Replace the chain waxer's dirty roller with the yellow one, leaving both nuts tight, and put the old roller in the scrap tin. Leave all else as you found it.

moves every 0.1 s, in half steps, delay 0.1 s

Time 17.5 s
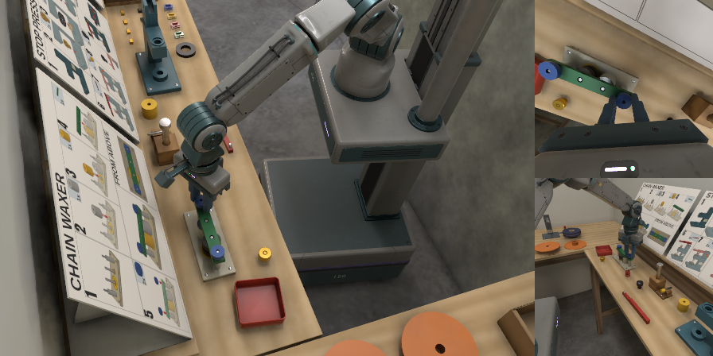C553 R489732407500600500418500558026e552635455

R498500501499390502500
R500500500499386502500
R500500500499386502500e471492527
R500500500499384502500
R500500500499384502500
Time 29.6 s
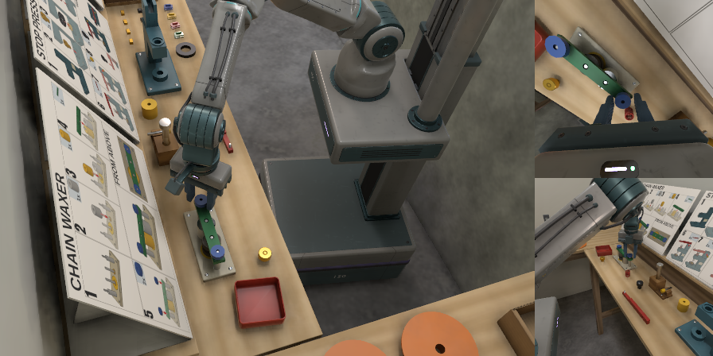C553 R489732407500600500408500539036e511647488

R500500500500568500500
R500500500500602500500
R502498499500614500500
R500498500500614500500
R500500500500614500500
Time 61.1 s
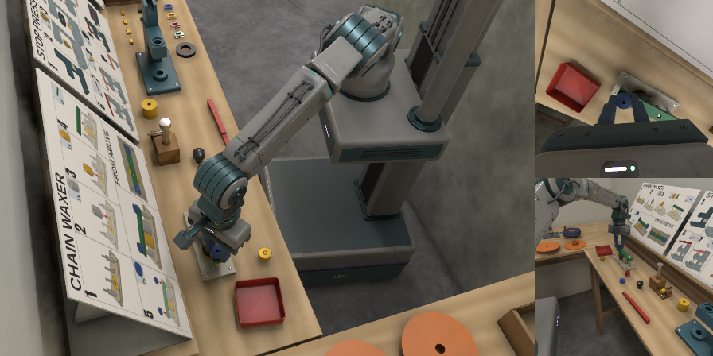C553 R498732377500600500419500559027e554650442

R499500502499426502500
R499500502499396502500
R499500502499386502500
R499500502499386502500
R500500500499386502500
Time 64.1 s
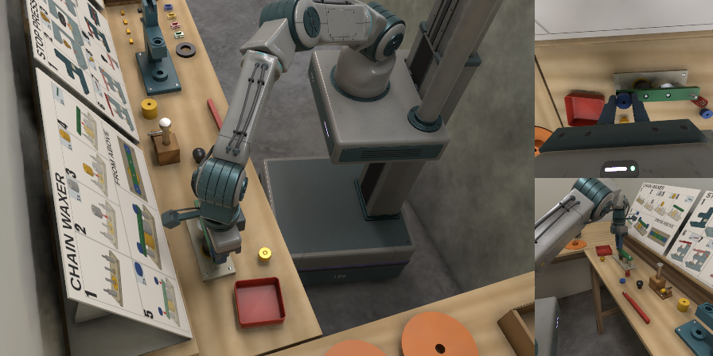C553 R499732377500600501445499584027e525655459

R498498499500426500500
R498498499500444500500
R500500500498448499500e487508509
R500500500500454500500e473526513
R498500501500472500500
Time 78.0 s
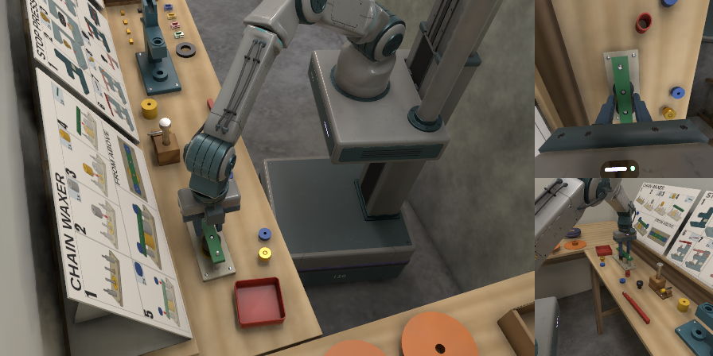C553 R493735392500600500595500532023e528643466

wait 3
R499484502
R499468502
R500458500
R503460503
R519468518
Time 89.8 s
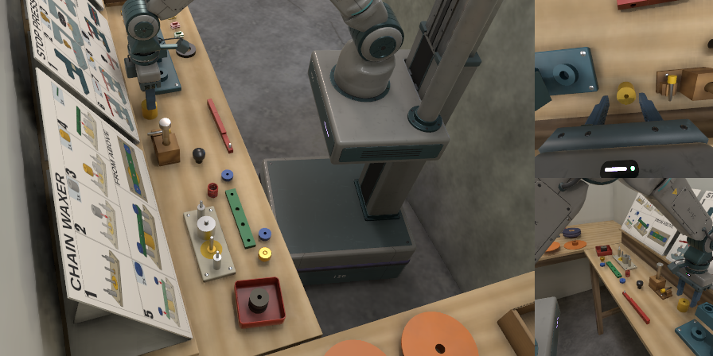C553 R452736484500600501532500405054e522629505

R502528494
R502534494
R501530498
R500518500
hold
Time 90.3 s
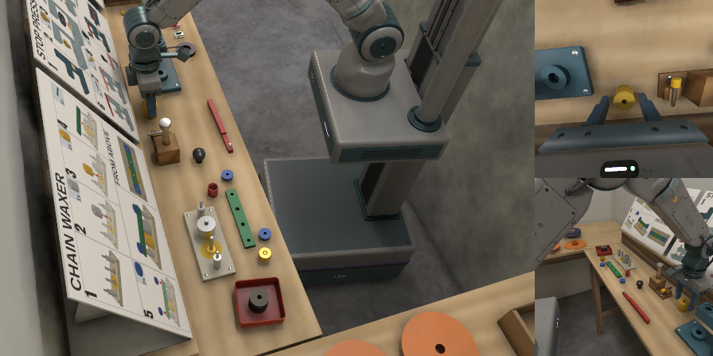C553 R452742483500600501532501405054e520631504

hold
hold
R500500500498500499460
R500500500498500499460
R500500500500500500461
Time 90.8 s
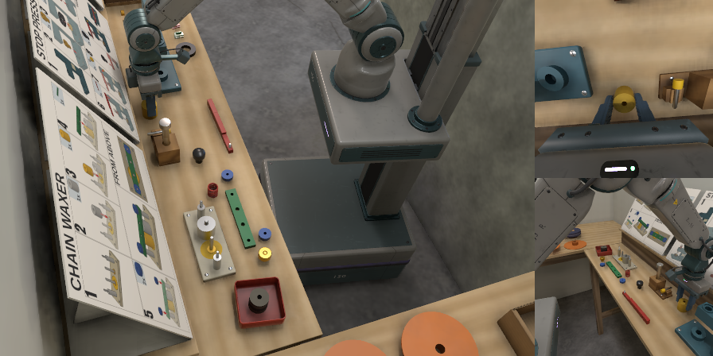C553 R452743483500600500532500405036e519631504

hold
hold
hold
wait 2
R500478500
R500456500
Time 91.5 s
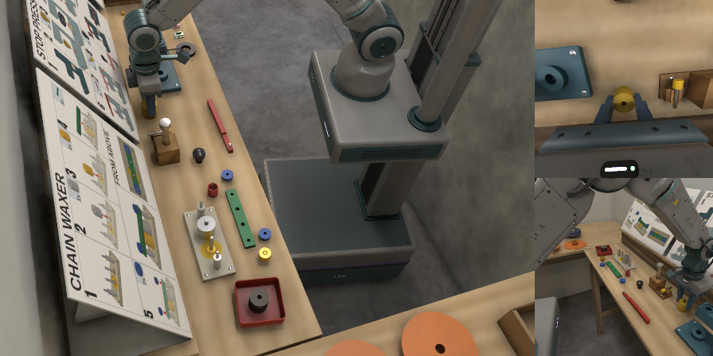C553 R452743483500600500532500405036e519631504

R505430497500494500500
R514418490500486500500
R538416466500476500500
R566428443500466500500
R589452421500454500500
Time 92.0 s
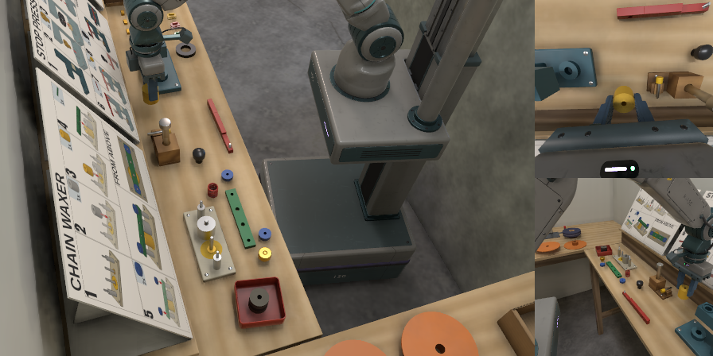C553 R457724478500600500544500410036e531621505

R600476407501446498500
R597492396501440498500
R585498386500438500500
R567500376500436500500
R553502368500434500500
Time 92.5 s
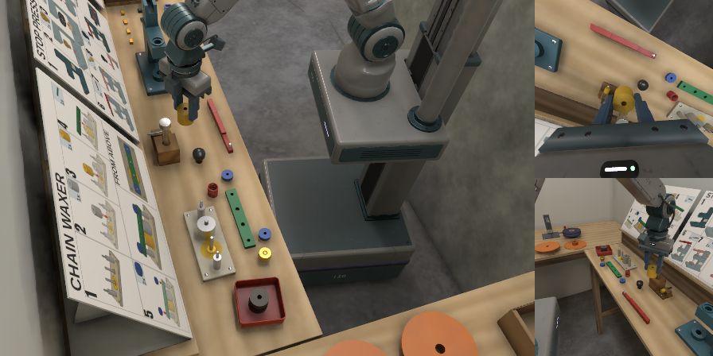C553 R480719452500600500582500443036e540617498

R542502362500434500500
R534500362500434500500
R528498360498438499500
R526500360498442499500
R528500362500446500500
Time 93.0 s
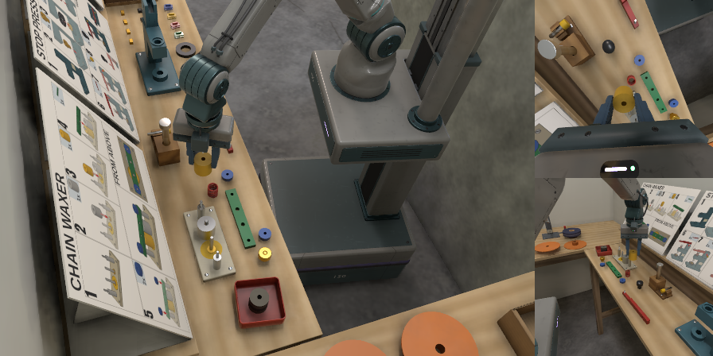C553 R490719416500600500600500498036e534627482

R526502368499454502500
R521512389498466501500
R517522417498476499500
R507530456498486499500
R503532484
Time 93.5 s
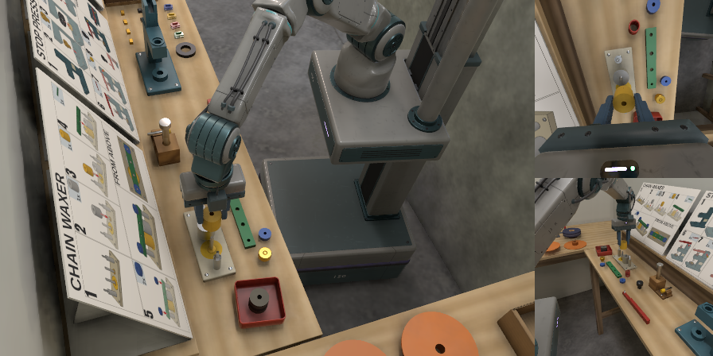C553 R495723388501600501595499531036e531642465

R500520500
hold
hold
hold
R499506502
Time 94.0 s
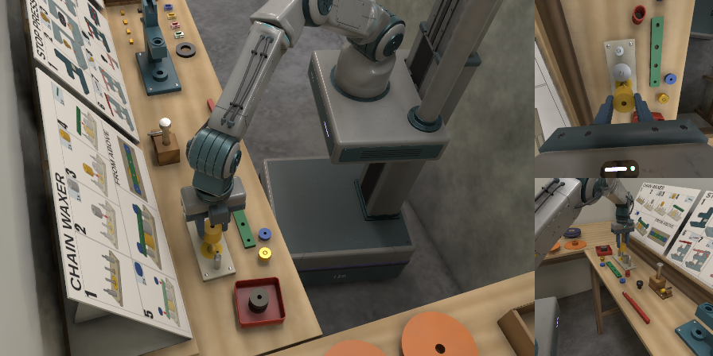C553 R495726387500600500595500532036e531642464

R500512500
R500516500
R500516500
hold
hold
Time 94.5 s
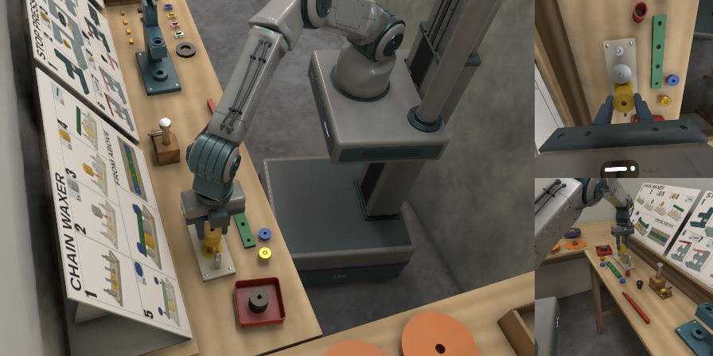C553 R495730387500600500595500532036e530643464

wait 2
R500500500
R500510500
R500526500
R499538502
R499540502
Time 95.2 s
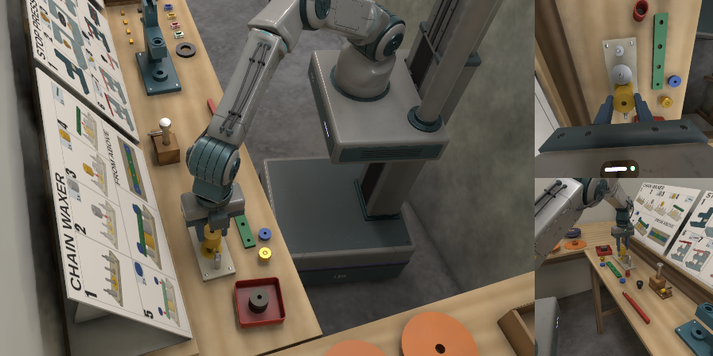C553 R495733387500600500595500532036e529645463

R499534502
R500524500
R500514500
hold
hold
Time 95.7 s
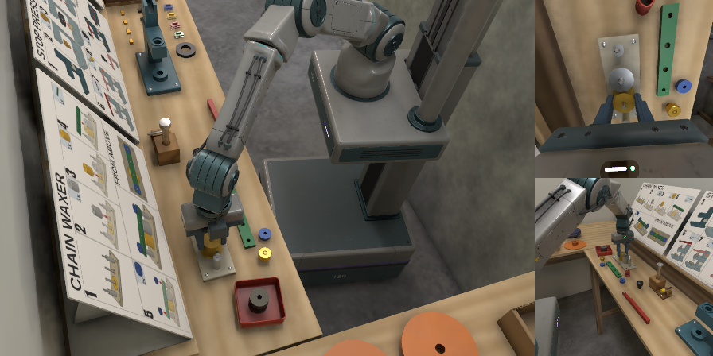C553 R495740387500600500595500532036e528647462

R499502502500500500512
hold
hold
hold
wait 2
R500478500
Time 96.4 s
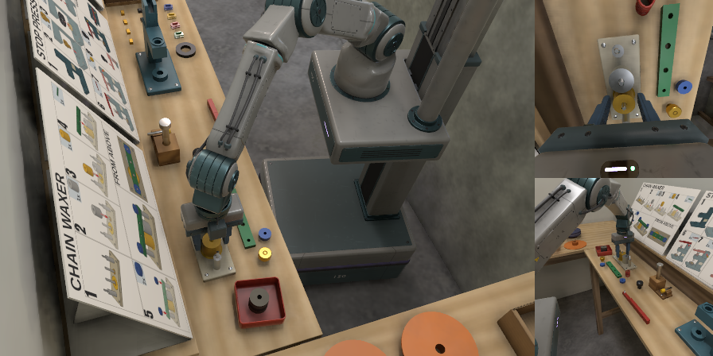C553 R495740387500600500595500532048e528647462

R502456501500500500493
R505438506
R511438518
R530456545
R548482569
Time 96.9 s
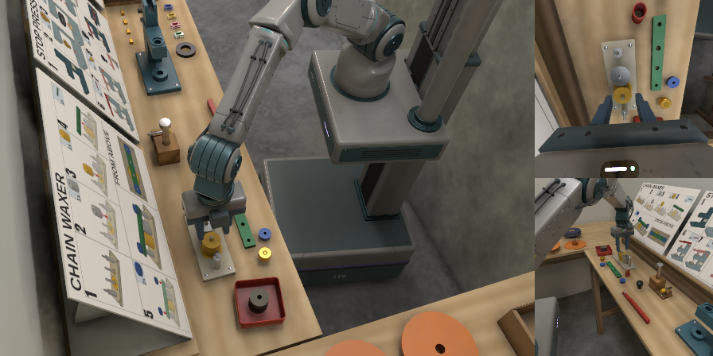C553 R497728390500600500595500532041e532638468

R553508579
R547528571
R537548555
R528560540502500501500
R514560523
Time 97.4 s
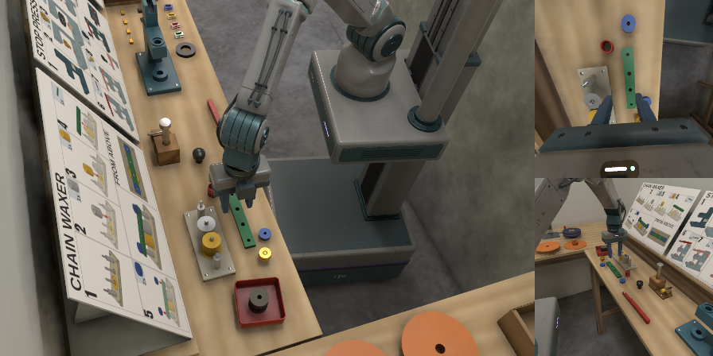C553 R508732406500600499595500532041e536628477

R506550508
R501530502
hold
hold
hold
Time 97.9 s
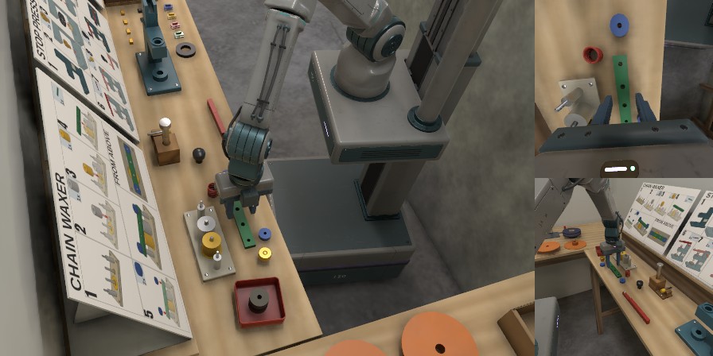C553 R510742409500600500595500532041e535630475

R498512499
R498524499
R500528500
R502522501
R502512501
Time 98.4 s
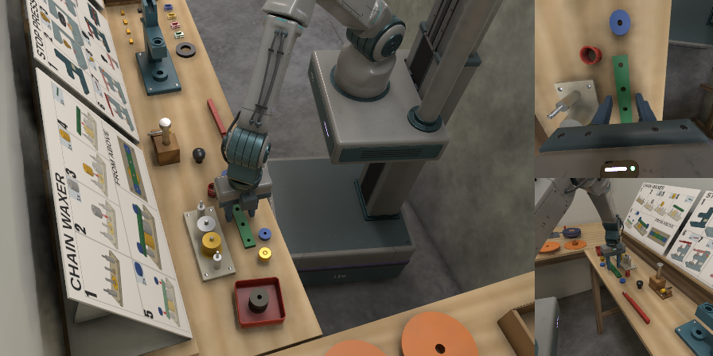C553 R510746409500600500595500532041e534632474

hold
hold
hold
R500500500500500500460
hold
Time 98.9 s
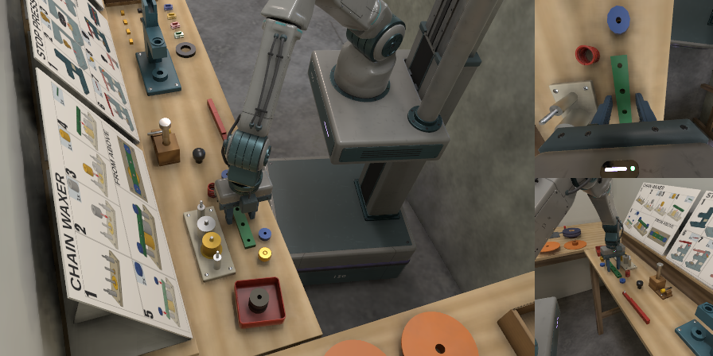C553 R510748409500600500595500532040e533633473

hold
hold
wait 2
R500480500
R498458499
R497438497
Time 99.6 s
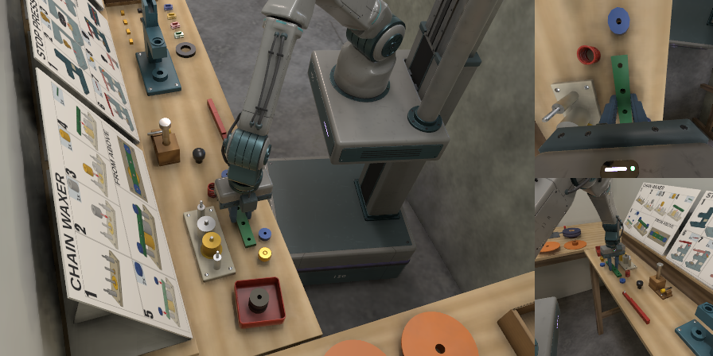C553 R510744409500600500595500532023e534631474

R494428494
R484430485
R475438473
R464452462
R454464452500498500500
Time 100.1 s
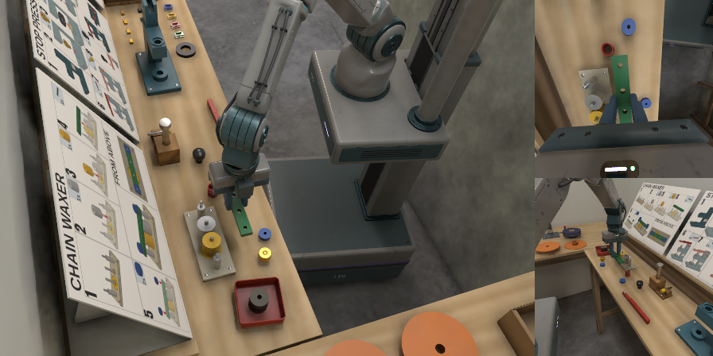C553 R505728403500600500595500532023e536629476

R447480448
R446492446
R460508459
R479518479
R494516494
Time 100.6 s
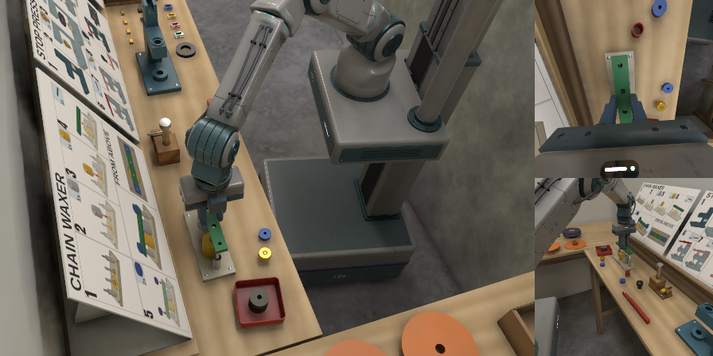C553 R494727392500600501594500533023e530640467

hold
hold
hold
R500504500
R500510500
R500516500
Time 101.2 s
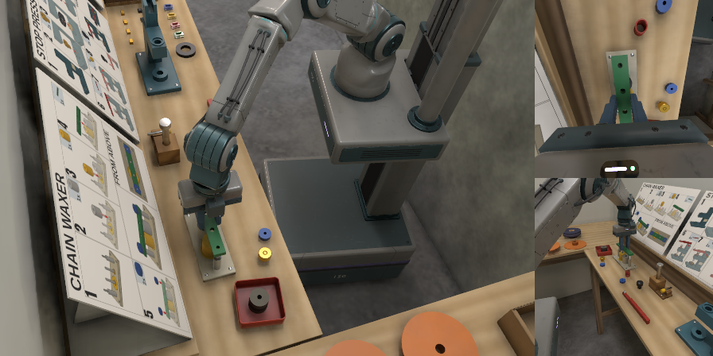C553 R494729392500600500594500533023e530641467

R500516500
R500516500
R500516500
R499516502
R499514502
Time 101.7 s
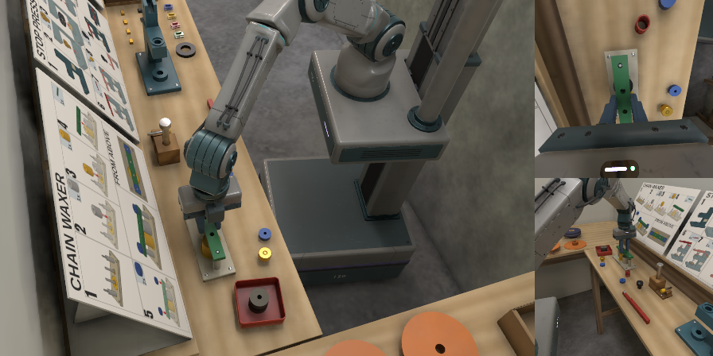C553 R494733392500600500594500533023e529642466

R499512502
R500508500
hold
hold
hold
R500502500500500500518
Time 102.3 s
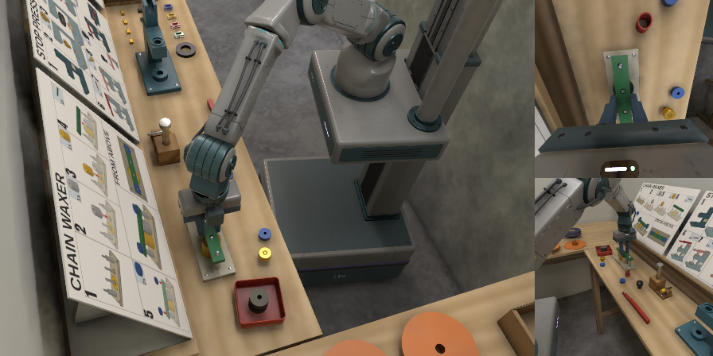C553 R493735392500600500594500533023e529643466

hold
hold
hold
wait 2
R502480501
R506460502500494500500
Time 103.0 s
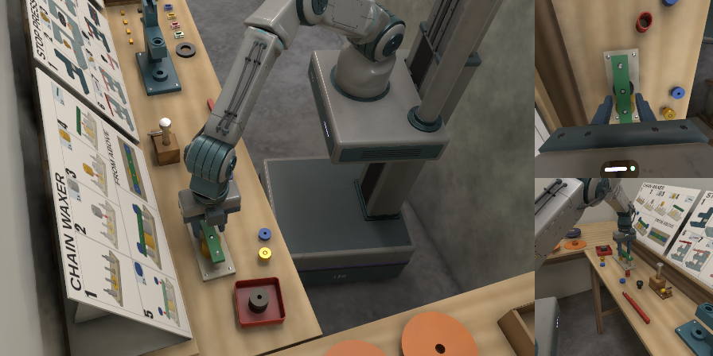C553 R494734392500600500594500533041e529642466

R525452506500474500500
R551460511500452500500
R579480516500424500500e510460535
R593498518500404500500
R590518519500400500500
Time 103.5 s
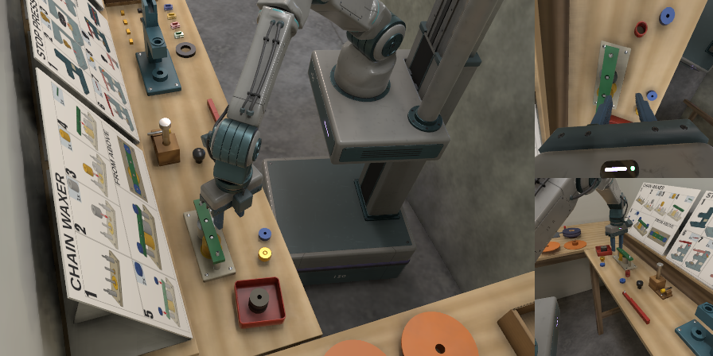C553 R508727395500600500566500575041e532634473

R581530516500406500500
R563544513500420500500
R543554509500434500500
R525552506501452498500
R514542502501470498500
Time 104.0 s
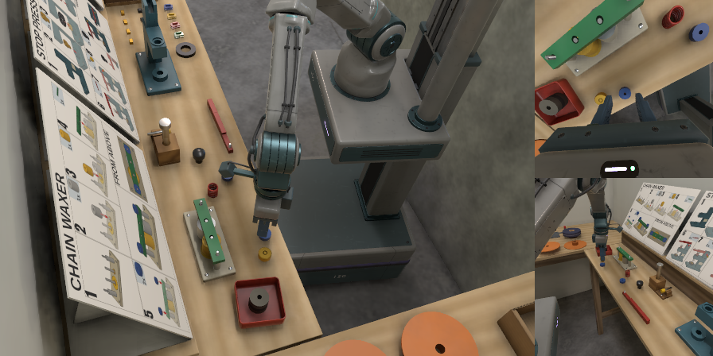C553 R523738398500600500504500600041e530634474

R504524501500486500500
hold
hold
hold
R500516500
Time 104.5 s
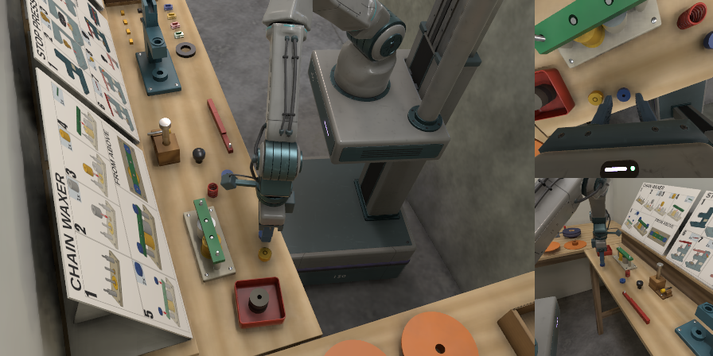C553 R524741398500600500498500600041e529636473

R500530500
R500534500
R500526500
R499516502
hold
